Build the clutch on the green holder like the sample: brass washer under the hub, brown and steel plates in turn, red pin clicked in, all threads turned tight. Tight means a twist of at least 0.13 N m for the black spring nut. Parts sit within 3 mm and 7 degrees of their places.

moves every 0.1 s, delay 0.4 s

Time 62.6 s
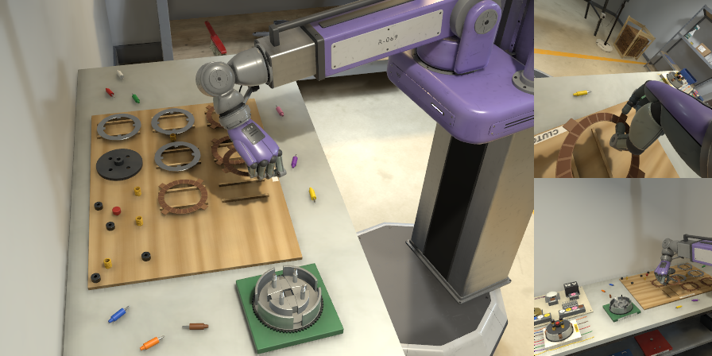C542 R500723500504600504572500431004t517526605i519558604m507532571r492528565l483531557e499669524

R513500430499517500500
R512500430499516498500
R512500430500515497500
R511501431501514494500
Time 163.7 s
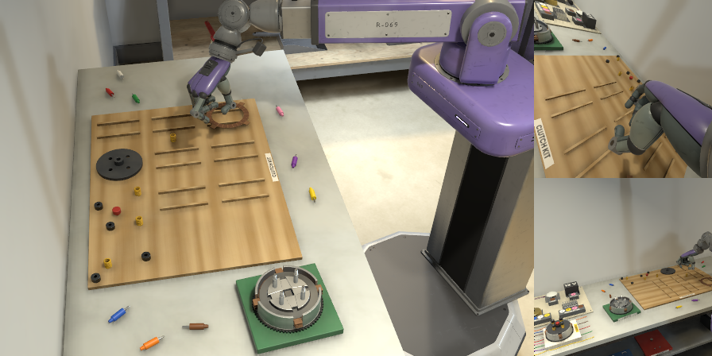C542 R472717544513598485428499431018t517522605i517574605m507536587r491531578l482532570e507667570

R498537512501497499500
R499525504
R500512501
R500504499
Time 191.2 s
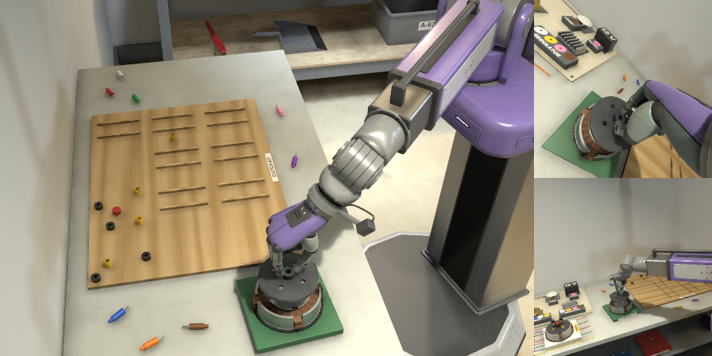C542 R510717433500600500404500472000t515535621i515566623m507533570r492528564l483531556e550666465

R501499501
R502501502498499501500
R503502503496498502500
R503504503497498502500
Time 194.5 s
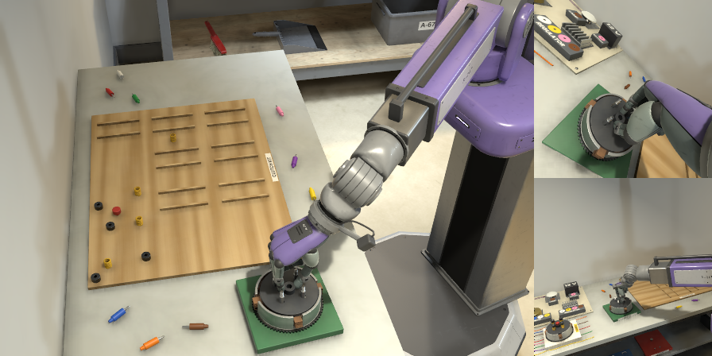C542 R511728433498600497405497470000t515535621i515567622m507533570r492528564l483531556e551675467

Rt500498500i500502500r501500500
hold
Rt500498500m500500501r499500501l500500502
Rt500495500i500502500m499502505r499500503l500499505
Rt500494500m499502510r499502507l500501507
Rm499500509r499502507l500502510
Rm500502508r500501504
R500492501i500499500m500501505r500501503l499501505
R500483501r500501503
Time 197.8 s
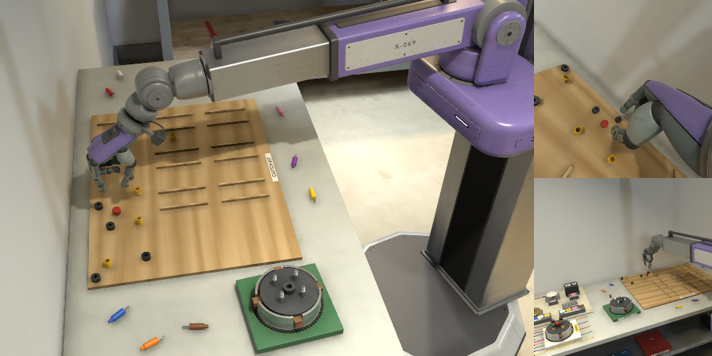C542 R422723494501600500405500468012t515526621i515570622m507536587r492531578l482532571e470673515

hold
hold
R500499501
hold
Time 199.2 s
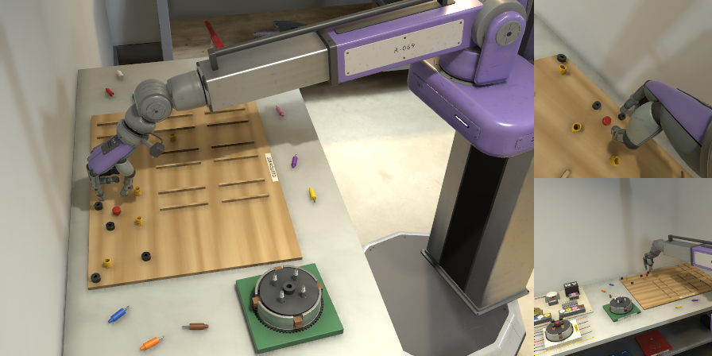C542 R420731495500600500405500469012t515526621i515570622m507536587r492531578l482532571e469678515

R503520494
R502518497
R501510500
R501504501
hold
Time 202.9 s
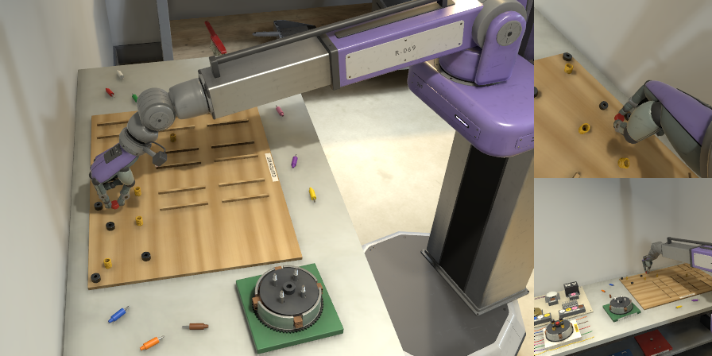C542 R421733493500600500405500469000t515538621i516563622m507532572r492528565l483531557e470679513

R553484465
R556493464500500500500
R557498464500501500500
R556499464
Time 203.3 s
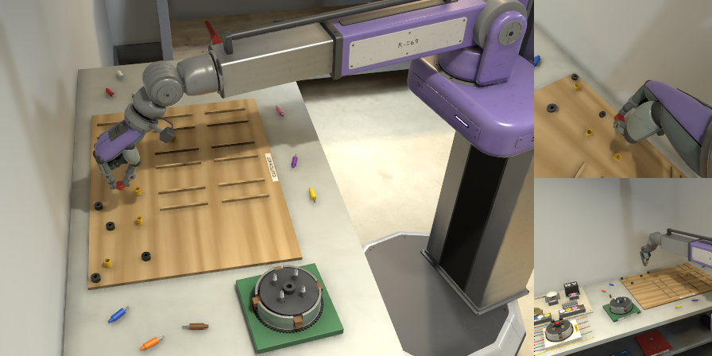C542 R429715487500600500405500469000t515538621i516563622m507533570r492529565l483531557e478664509

R556499463
R556500464
R555499464
R556499464
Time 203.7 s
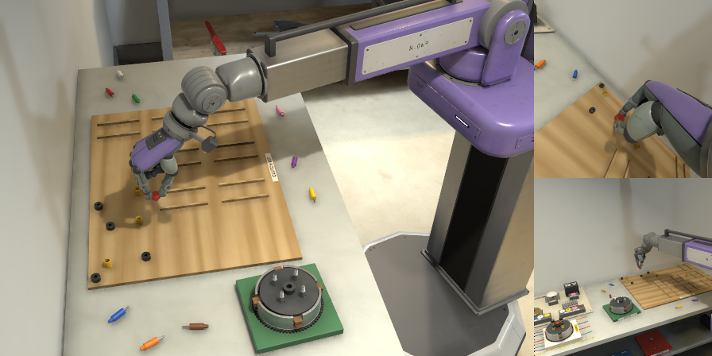C542 R450711473500600500405500469000t515538621i516563622m507533570r492529565l483531557e498661497

R556499464
R556500464
R555501464500501499500
R555503465
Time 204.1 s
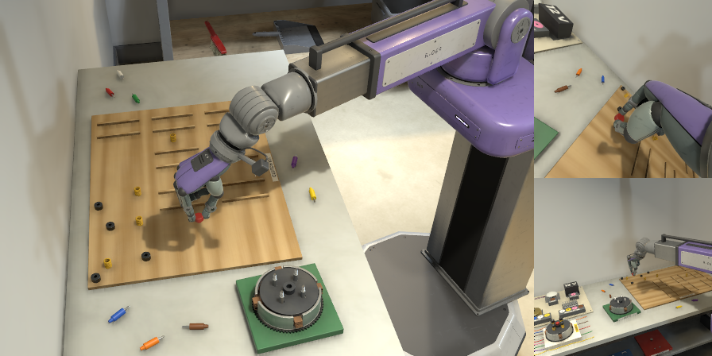C542 R469711460500600500405500470000t515538621i516563622m507533570r492529565l483531557e517661486

R549510469
R541517474
R525522484
R511523494
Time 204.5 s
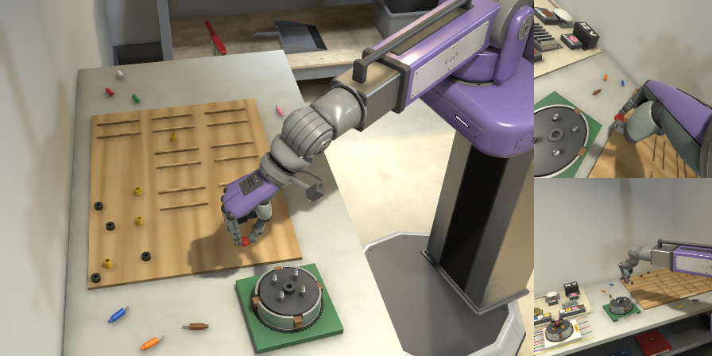C542 R491711446500600500405500470000t515538621i516563622m507533570r492529565l483531557e536661474

R502516500
R500507501
R499501501
hold
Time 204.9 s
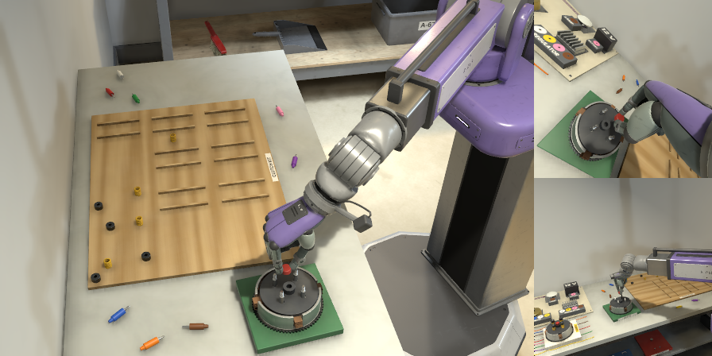C542 R510718433500600501404500471000t515538621i516563622m507533570r492529565l483531557e550666465

hold
hold
hold
hold
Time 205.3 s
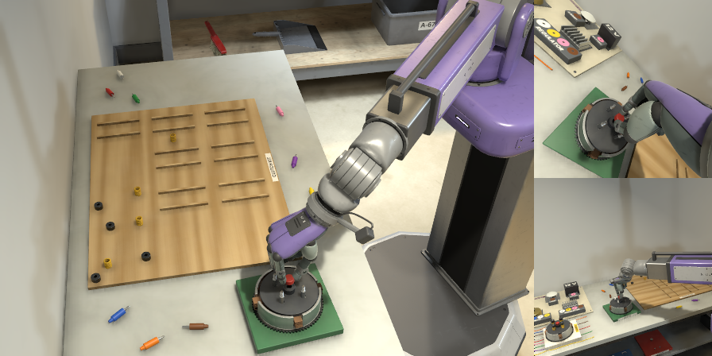C542 R511722433501600501404501471000t515538621i516563622m507533570r492529565l483531557e550670465

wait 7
R500500502
R500503502
R501504502
R501504501
R501503501
R500503501
R500503501
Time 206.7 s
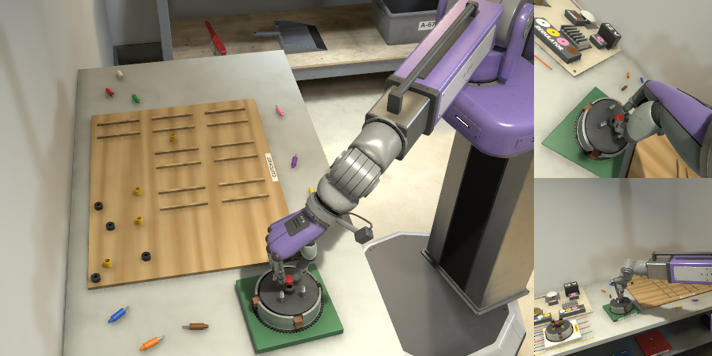C542 R510723433501600500404501471000t515538621i516563622m507533570r492529565l483531557e550670465

R500504501
R500505501
R500506501
R500507501
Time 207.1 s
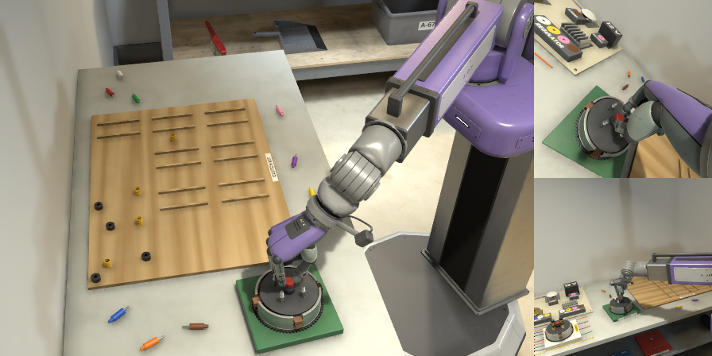C542 R511724433501600500404501471000t515538621i516563622m507533570r492529565l483531557e550671465

R500507501
R500508501
R500508501t505531483m500500499r500500498
R500508501
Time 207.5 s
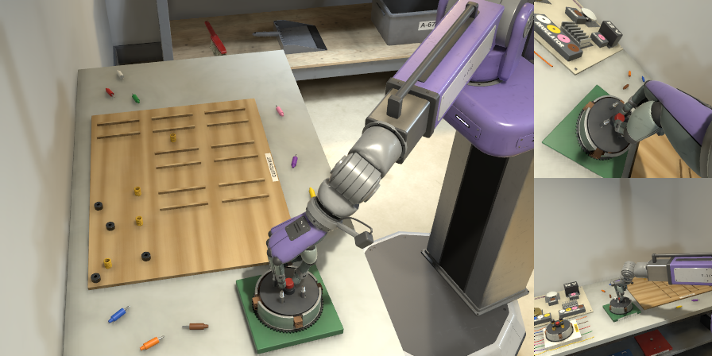C542 R511725433500600500404500471000t515538621i516563622m507533570r492529565l483531557e550672465

R499509501
R499511501t505533481i507465485
R499512501
R499513501
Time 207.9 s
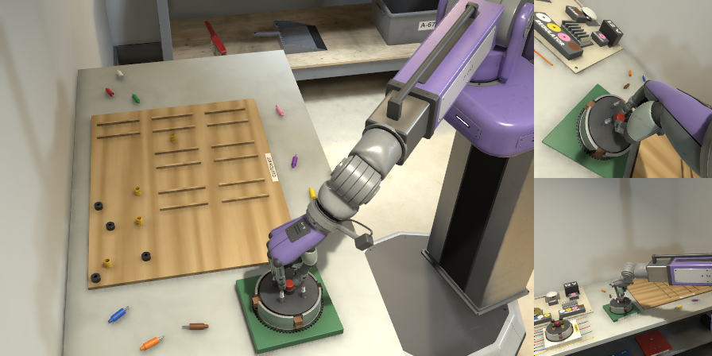C542 R511726433500600500404500471000t515538621i516563622m507533570r492529564l483531557e550673465

hold
R498501500500500499500
R499501500
hold
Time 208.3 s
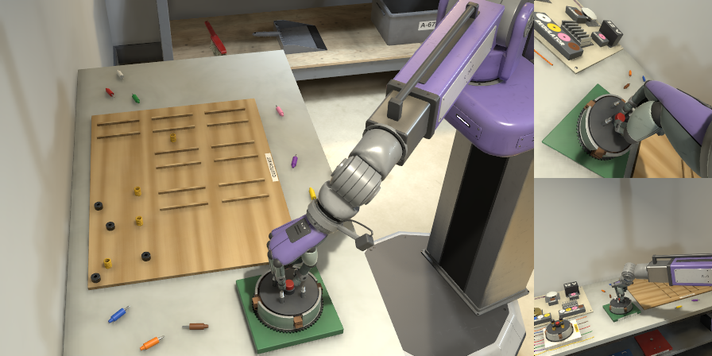C542 R511727433500600500404500470000t515538621i516563622m507533570r492529564l483531557e550674465

hold
R499502501
hold
R500499501500500500500
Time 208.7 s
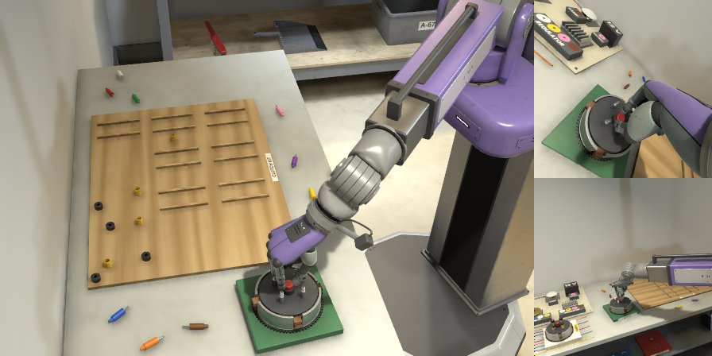C542 R510727433500600500404500470000t515538621i516563622m507533570r492529564l483531557e550673465

hold
hold
hold
R500499501
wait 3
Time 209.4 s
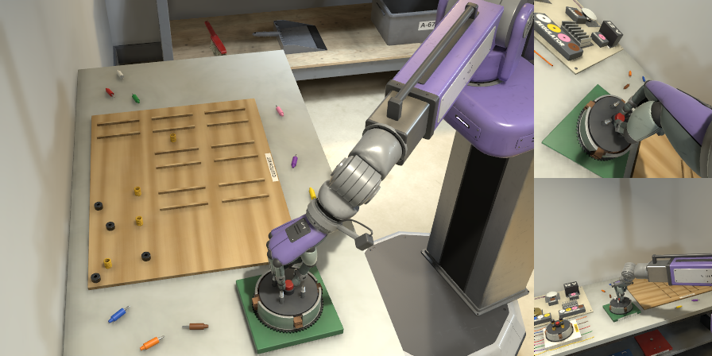C542 R511726433500600500404500470000t515538621i516563622m507533570r492529564l483531557e550673465

Rt504530483i506468487
R500500501t502515494i503485496r500500499
R500502501501500499500t500499500i500501500r500500499l500500499
Rr499500500l499500500
R500502501t500499500i499500500r499500500l500500501
Ri499500500r500500501l501500501
Rt500499500i500501500r501500500l501500500
Rt500493500i500504500m500500503r500500502l500500502
Rt500489500i500506500r500500505l500500506
Rt500490500m500502510r499502509l500499507
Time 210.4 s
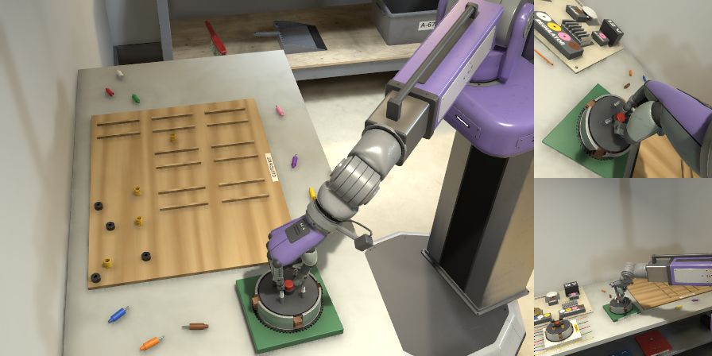C542 R511727433501600501404501470000t515536621i515566623m507533570r492528564l482531556e550673465

Rt500496501i500501500m500501506l500501506
Ri500498500m499502510r500501504l500501504
Rt500501500i500497500m499502507r500501504l500502507
Rm500502507r500501504
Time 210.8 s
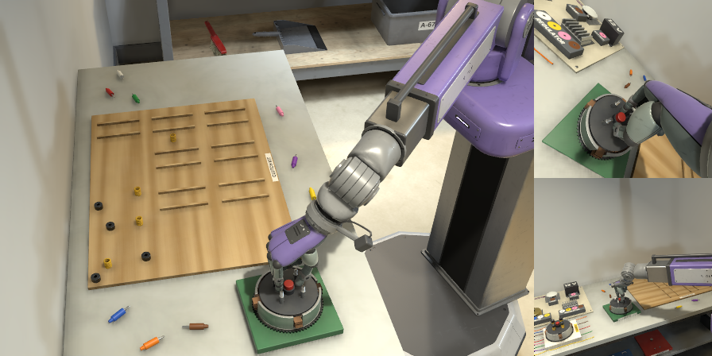C542 R511727433501600501404501470007t515530621i515570623m507533572r492528567l482531559e550674465

Rm500501503
Ri500499500m500501502
hold
R500493501
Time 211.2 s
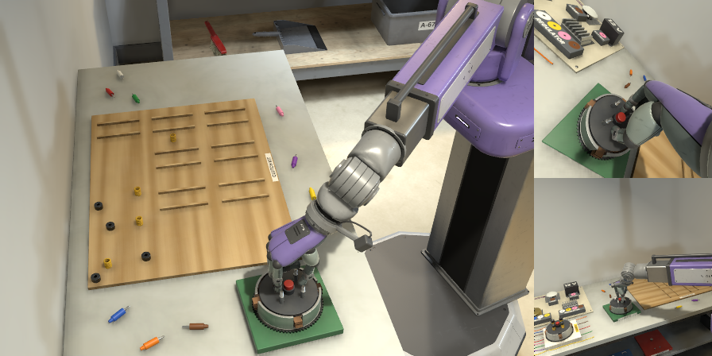C542 R511727433501600501404501470012t515526622i515570623m506535583r492530575l482531566e550674465

R499484502
R493474504
R483468507500501500500
R466472511500503500500
R450481515500505500500
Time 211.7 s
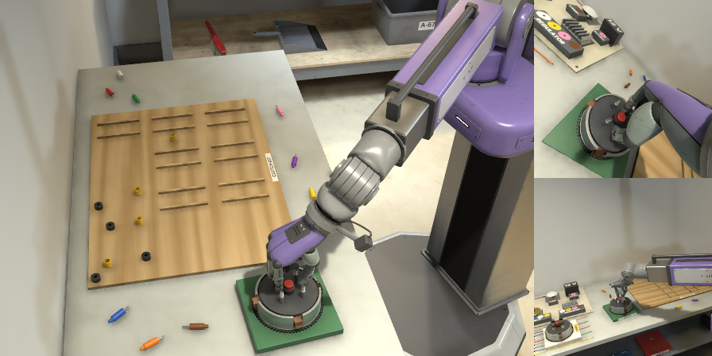C542 R511727433501600501404501470012t515526622i515569623m506536586r492531578l482532570e550673465

R439490518500506500500
R435495520499507501500
R436498520499508501500
R436499521500509501500
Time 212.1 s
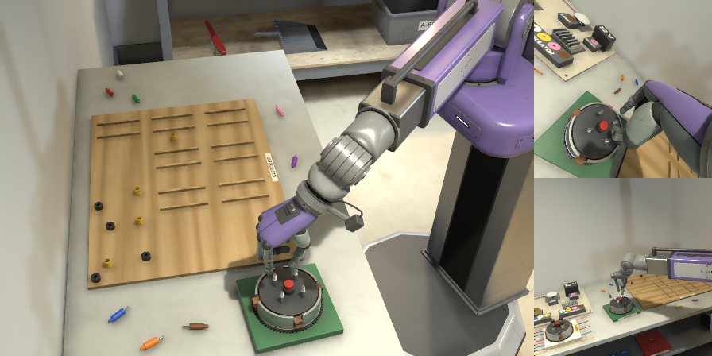C542 R504716435501600501404501472012t515526622i515569623m506536586r492531578l482532570e544664466

R436499520500509501500
R435499520500509501500
R435499520500509501500
R436500520500509501500
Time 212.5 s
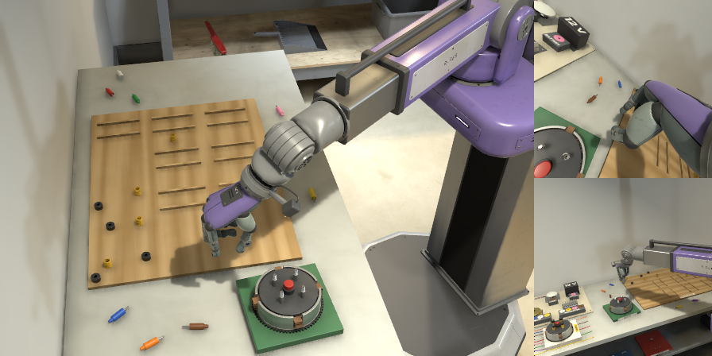C542 R480714442501600500402501481012t515526622i515569623m506536586r492531578l482532570e524662469

R436503520500508501500
R437508520500508501500
R445518518500507501500
R457529514500506501500
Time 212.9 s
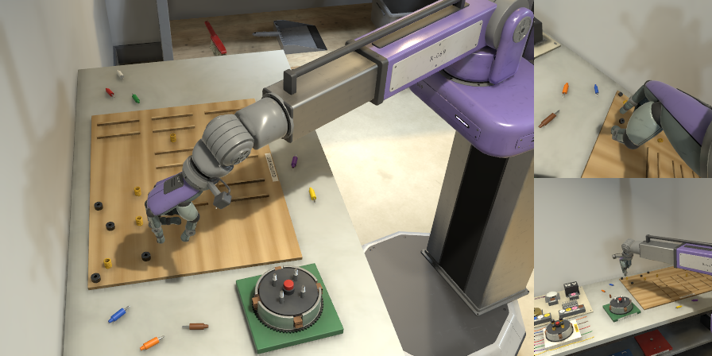C542 R454714450501600500400501493012t515526622i515569623m506536586r492531578l482532570e501662471

R474533509
R487530505500502501500
R497520502
R500510501
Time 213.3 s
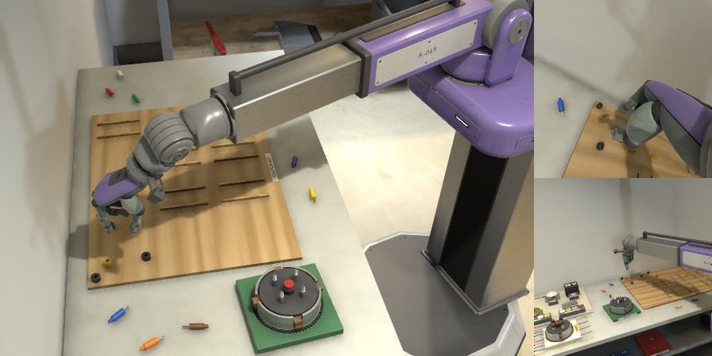C542 R430717457501600500400501503012t515526622i515569623m506536586r492531578l482532570e479665473

hold
hold
hold
hold
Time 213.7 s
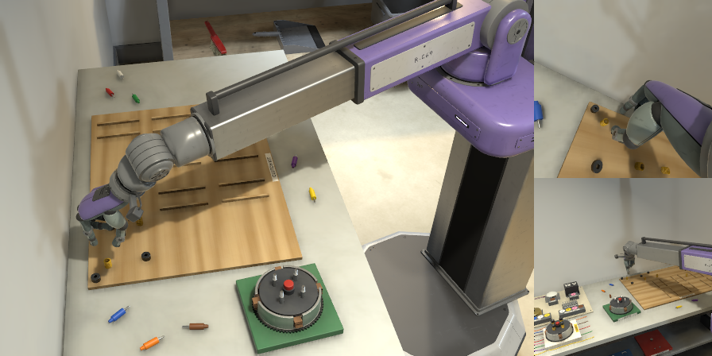C542 R423729459501600500400501507012t515526622i515569623m506536586r492531578l482532570e472676474

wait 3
R501506498
R501512496500500501500
R501518495
R501518496499501501500
R501516498
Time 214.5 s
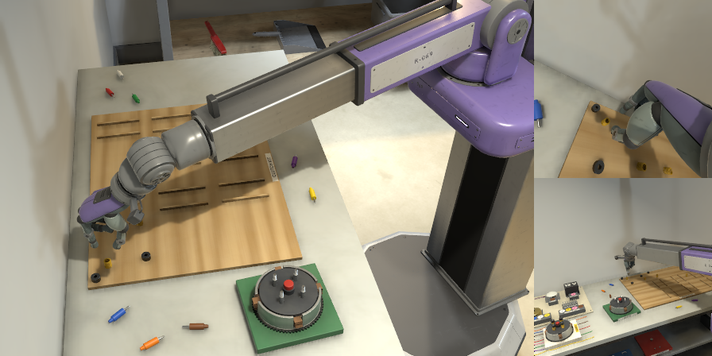C542 R423730459500600500400500507012t515526622i515569623m506536586r492531578l482532570e472677474

R500512500
R500506501
hold
hold
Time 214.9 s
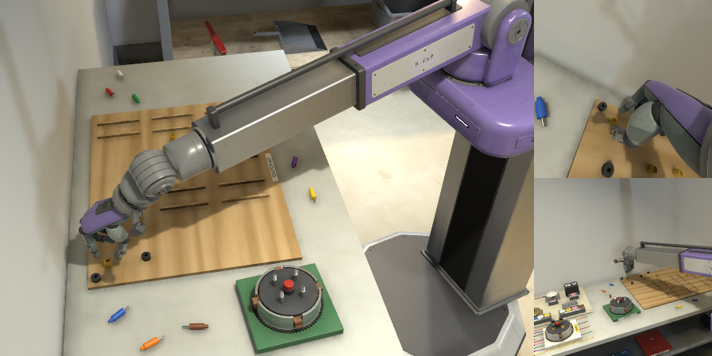C542 R423736457500600500400500507012t515526622i515569623m506536586r492531578l482532570e472682472

hold
Rt500503500i500495499
Rt500504500i501493499
Rt500504500i500495499
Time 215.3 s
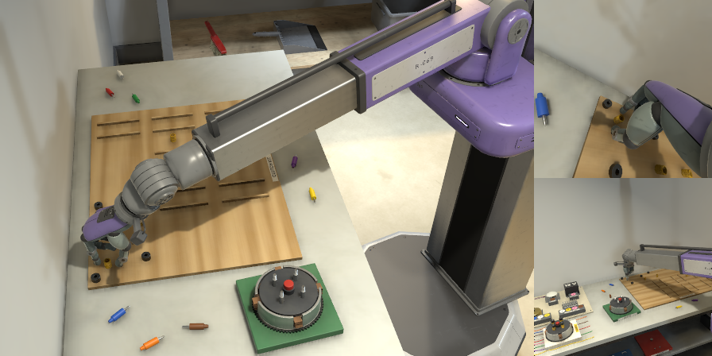C542 R423740457499600500400499508012t515526622i515569623m506536586r492531578l482532570e472686472

Rt500504500i500500501
Rt500504500
Rt500504500i500501500
Rt500504500i500498499
Rt500504500i500498500
